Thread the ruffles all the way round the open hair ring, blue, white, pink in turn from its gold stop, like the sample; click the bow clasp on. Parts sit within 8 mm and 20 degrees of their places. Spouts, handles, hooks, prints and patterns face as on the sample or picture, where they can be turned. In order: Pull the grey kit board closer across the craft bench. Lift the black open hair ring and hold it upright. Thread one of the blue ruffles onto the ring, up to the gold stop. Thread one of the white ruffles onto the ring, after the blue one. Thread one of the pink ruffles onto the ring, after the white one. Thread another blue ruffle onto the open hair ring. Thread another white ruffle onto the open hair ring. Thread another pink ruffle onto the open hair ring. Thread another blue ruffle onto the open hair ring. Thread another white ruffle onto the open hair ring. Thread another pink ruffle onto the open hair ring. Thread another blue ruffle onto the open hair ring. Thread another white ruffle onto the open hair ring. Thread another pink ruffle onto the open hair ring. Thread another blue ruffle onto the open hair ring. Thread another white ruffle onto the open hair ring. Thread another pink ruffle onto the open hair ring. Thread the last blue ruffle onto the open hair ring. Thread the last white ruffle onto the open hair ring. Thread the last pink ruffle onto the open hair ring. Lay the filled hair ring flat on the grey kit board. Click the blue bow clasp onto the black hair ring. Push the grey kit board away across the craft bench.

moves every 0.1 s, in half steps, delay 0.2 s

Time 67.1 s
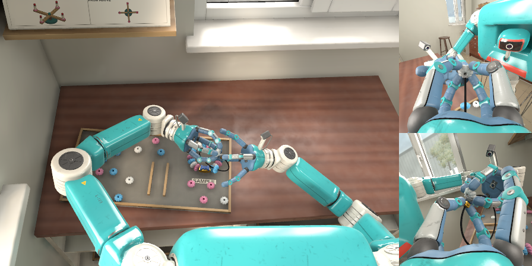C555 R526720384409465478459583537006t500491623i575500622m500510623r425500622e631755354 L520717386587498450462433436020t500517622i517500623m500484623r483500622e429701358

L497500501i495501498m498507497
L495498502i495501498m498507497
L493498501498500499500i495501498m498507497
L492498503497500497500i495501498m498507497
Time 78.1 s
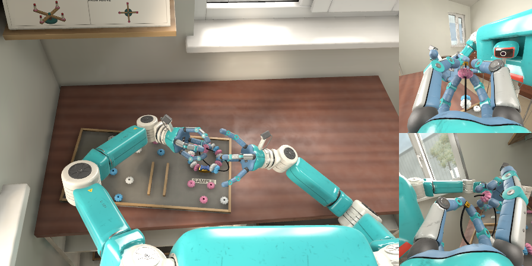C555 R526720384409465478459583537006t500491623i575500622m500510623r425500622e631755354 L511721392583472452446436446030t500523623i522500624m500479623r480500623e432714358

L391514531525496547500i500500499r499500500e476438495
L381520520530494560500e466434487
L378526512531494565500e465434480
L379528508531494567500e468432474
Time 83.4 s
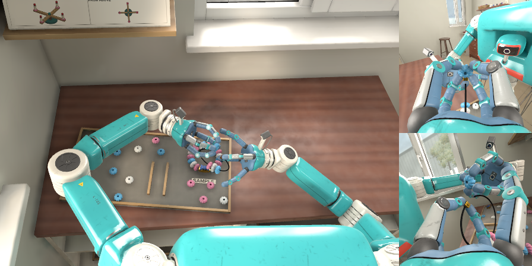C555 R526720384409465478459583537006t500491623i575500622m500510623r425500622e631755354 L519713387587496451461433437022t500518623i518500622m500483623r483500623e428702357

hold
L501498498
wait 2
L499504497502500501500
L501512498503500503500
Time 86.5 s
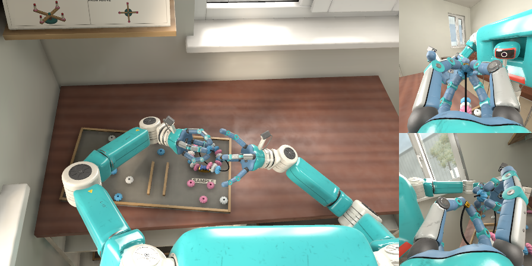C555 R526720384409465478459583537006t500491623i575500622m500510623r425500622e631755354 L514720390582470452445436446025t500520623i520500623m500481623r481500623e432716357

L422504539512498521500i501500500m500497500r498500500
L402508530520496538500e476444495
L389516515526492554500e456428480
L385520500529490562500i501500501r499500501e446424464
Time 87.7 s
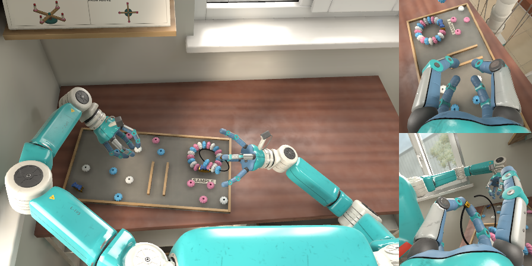C555 R526720384409465478459583537006t500491623i575500622m500510623r425500622e631755354 L451736396559578478525457413032t500523623i523500623m500477623r477500623e411682335

L406538494525492560500e486478458
L415546498515496549500e493490477
L425552500507498538500
L439550503503500528500
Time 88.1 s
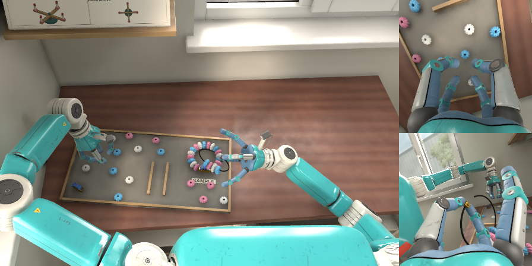C555 R526720384409465478459583537006t500491623i575500622m500510623r425500622e631755354 L428745395519598498543490410033t500523623i523500623m500477623r477500623e407678326

L457538502502500519500
L478518501501500512500
hold
hold
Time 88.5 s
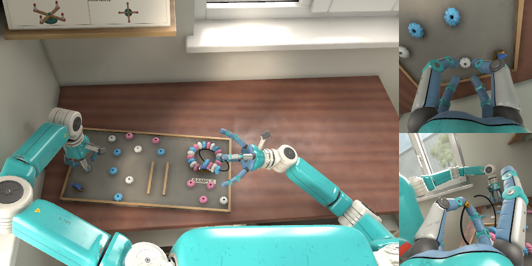C555 R526720384409465478459583537006t500491623i575500622m500510623r425500622e631755354 L417754396502600500544499410033t500523623i523500623m500477623r477500623e407680327

hold
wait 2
L503498499
hold
hold
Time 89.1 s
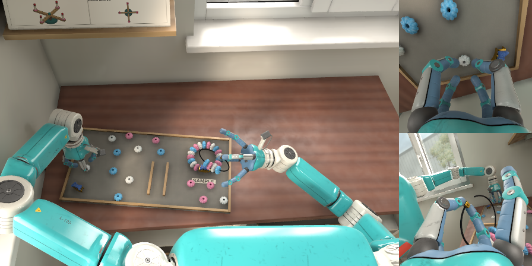C555 R526720384409465478459583537006t500491623i575500622m500510623r425500622e631755354 L416755396499600500544500410033t500523623i523500623m500477623r477500623e407680327

hold
L500510500
L499522502
L499532502
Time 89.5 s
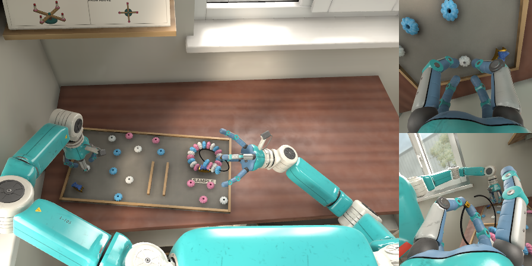C555 R526720384409465478459583537006t500491623i575500622m500510623r425500622e631755354 L416755396499600500544500410033t500523623i523500623m500477623r477500623e407680327

L498534499
L498530499
L500524500t500496500i495500500m500505500r505500500
L501514498t500495500i494500500r506500500
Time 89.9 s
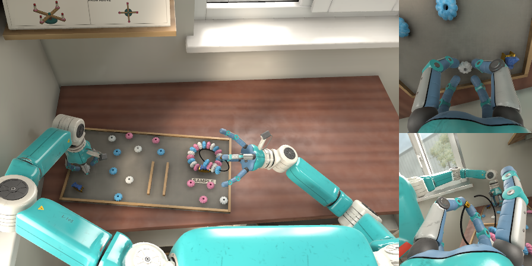C555 R526720384409465478459583537006t500491623i575500622m500510623r425500622e631755354 L416764397499600500544500410033t500523623i523500623m500477623r477500623e408683329

L501504498t500495500i494500500m500506500r506500500
Lt500498499i496500498m500503498r504500498
L497502497t500494497i490500496m500508496r508500496
hold
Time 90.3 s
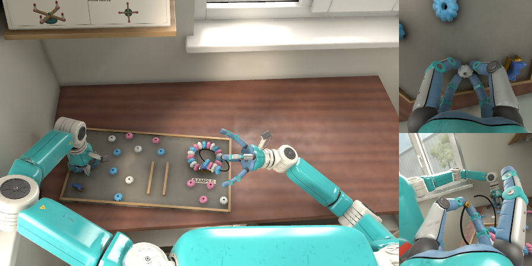C555 R526720384409465478459583537006t500491623i575500622m500510623r425500622e631755354 L416765397500600500544501410023t500518623i519500624m500482623r482500623e408684330

L497496497i493500498m500507498
L499476497497500492500t500496499
L503452499492502483500
L526426501489504471500i493500497
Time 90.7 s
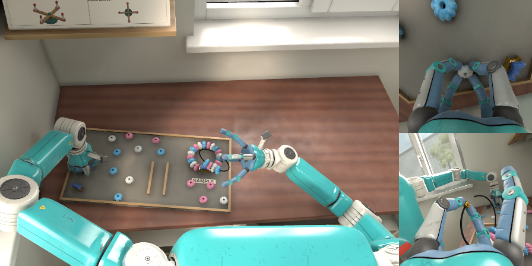C555 R526720384409465478459583537006t500491623i575500622m500510623r425500622e631755354 L416764396502600499544498410020t500517622i517500623m500483623r483500622e408684330

Rm500490495 L555412499484506459500
L582418498481506456500e513490524
L604430500481506456500e517492530
L613438499483506457500
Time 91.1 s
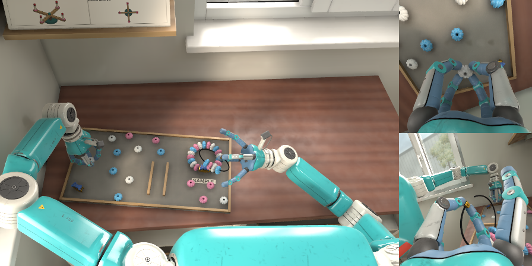C555 R526720384409465478459583537006t500491623i575500622m500510623r425500622e631755354 L424750396524596490539481410020t500517623i517500623m500483623r483500622e408682330

L612440497483506457500
L612442497481506456500
L614442497481506456500
L614442497483506457500e521512536
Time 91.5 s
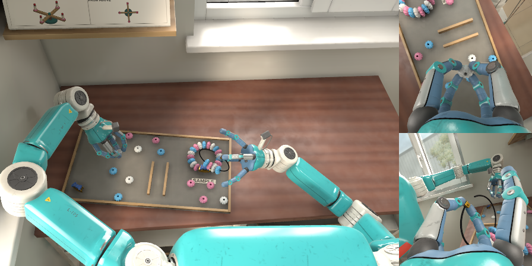C555 R526720384409465478459583537006t500491623i575500622m500510623r425500622e631755354 L449736396553581476525458413020t500517623i517500623m500483623r483500622e412682337

L612442497483506457500e523508535
L612442497483504457500
L614442497481504456500
L615442498481506456500
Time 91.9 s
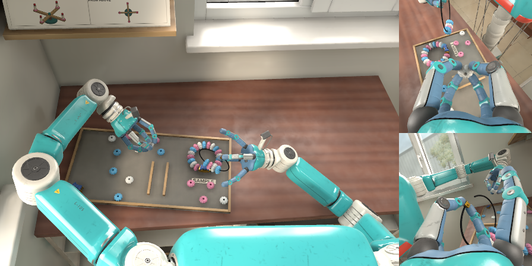C555 R526720384409465478459583538006t500491623i575500622m500510623r425500622e631754354 L474723396574556463505441419020t500517623i517500623m500483623r483500622e416684344

L615446494481506456500
L617458481482506454500e531536534
L614476467483506455500e526544525
L595500460485504462500e520552518
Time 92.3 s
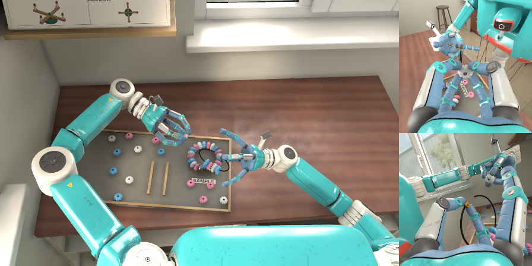C555 R526720384409465478459583537006t500491623i575500622m500510623r425500622e631755354 L503710394586519453477432430020t500517623i517500623m500483623r483500622e424692354

L573518461487502470500
L542530475492500483500
L520530490498500495500
L507520494t500495497m499507497r506501498
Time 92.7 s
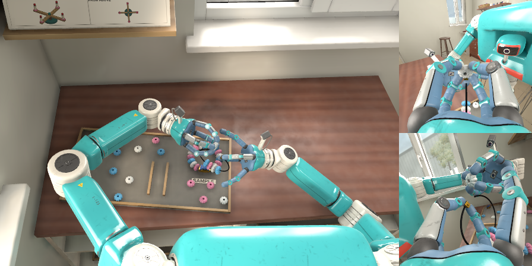C555 R526720384409465478459583537006t500491623i575500622m500510623r425500622e631755354 L519713387587495451461433437020t500517623i517500623m500483623r483500622e428703357

hold
hold
hold
hold
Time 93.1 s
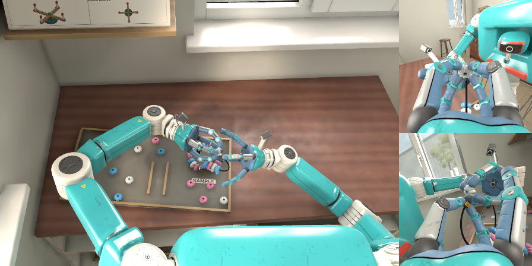C555 R526720384409465478459583537006t500491623i575500622m500510623r425500622e631755354 L520715386587495451460433437020t500517622i517500623m500483623r483500623e429705358

L498502499501500503500t500495498m499507497
L498508499503500503500m499507497
L499510497503500503500m499507497
L499510497503500503500m499507497
L498506499i494501497m499507497r506501498
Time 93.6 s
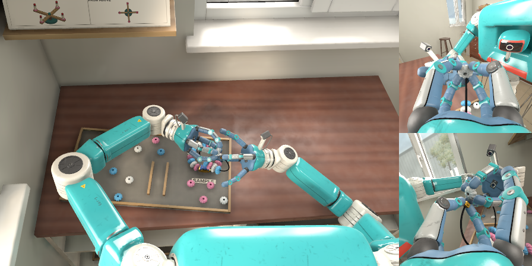C555 R526720384409465478459583537006t500491623i575500622m500510623r425500622e631755354 L520717387587497451462433436020t500517622i517500623m500483623r483500623e429705357

L496502500i494501497m499507497r506501498
L496498500i494501497m498507497r506501498
L493496501499500497500m498507497
L491498505498500495500m498507497
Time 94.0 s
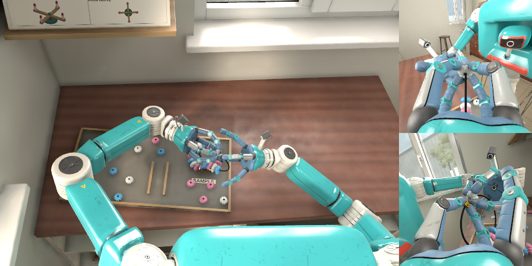C555 R526720384409465478459583537006t500491623i575500622m500510623r425500622e631755354 L519719387587499451463433436020t500517622i517500623m500483623r483500623e429705357

L489500506495500491500i494501498m498507497r506501497
L489500506492502488500i494501498m498507497r506501497
L489500504489502482500i494501498m498507497r506501497
L489504504487502476500i494501497m498507497
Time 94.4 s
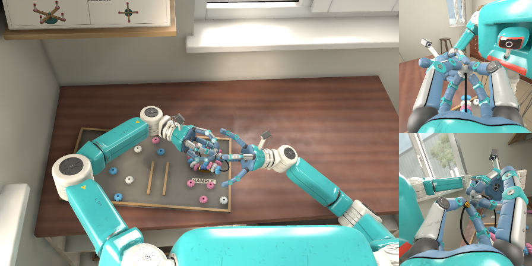C555 R526720384409465478459583537006t500491623i575500622m500510623r425500622e631755354 L517719388587495451460433437020t500517622i517500623m500483623r483500623e429707357

L489504506487502476500i494501497m498507497r506501498e514534502
L491502505489502482500i494501497m498507497r506501498
L495502502493500486500i494501498m498507497r506501498
Li494501498m498507497r506501497
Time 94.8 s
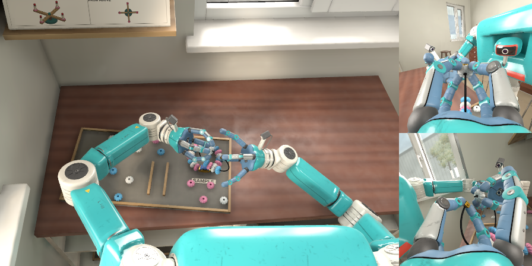C555 R526720384409465478459583537006t500491623i575500622m500510623r425500622e631755354 L515719390583475451448435445020t500517622i517500623m500483623r483500623e432715357

L498498499499500497500i494501498m498507497
Li494501498m498507497r506501497
Li494501498m498507497r506501498
Lt500496499i495501498m499505498r505501498
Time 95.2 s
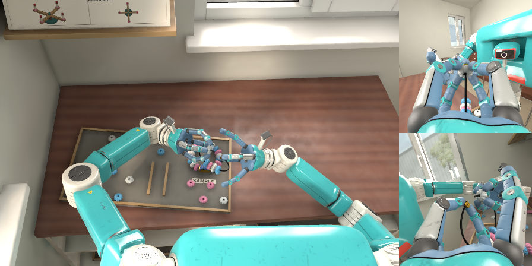C555 R526720384409465478459583537006t500491623i575500622m500510623r425500622e631755354 L514720390582469452444437446020t500517622i517500623m500483623r484500623e432717357

Lt500499499i498500499m500502499r502500499
Lt500501500i501500500m500499500r499500500
Lt500502500i502500500m500498500r498500500
L496498500t500503500i503500500m500497500r497500500
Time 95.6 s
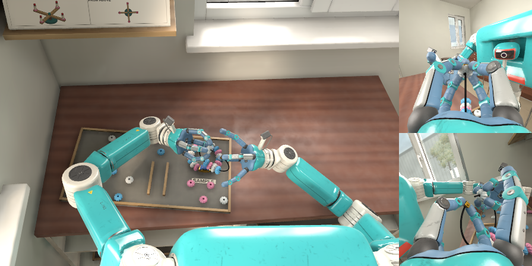C555 R526720384409465478459583537006t500491623i575500622m500510623r425500622e631755354 L514720390582469452444437446021t500517623i518500623m500483623r483500623e432717357

L483502508t500503500i504500500m500497500r497500500
L467506518501500503500m500497500r496500500
L442504530506500511500t500502500m500497500
L420504544513498524500
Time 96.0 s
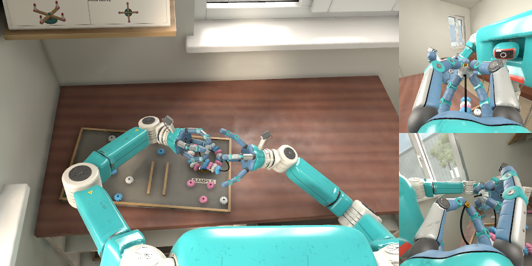C555 R526720384409465478459583537006t500491623i575500622m500510623r425500622e631755354 L511721391582470452445437446028t500521623i521500623m500480623r480500623e432717357

L410514551517494543500t500502500i501500500e493444510
L410528551519488559500r499500500
L411534549519484568500
L414538548520484571500
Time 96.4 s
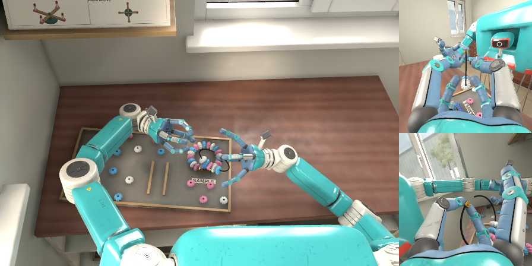C555 R526720384409465478459583537006t500491623i575500622m500510623r425500622e631755354 L494724402588495453463431438032t500523623i523500623m500477623r478500623e431707359

L418540548519484573500
L420542549519482573500
L424542546519482573500
L427540543519482573500e503448499
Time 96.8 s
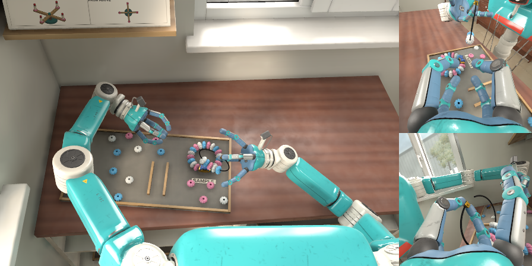C555 R526720384409465478459583537006t500491623i575500622m500510623r425500622e631755354 L478734411584541464502431428033t500523623i523500623m500477623r477500623e430698359

L433540540521484574500e501448498
L438542538521484574500e505456498
L443544533520484571500
L448540531519484568500
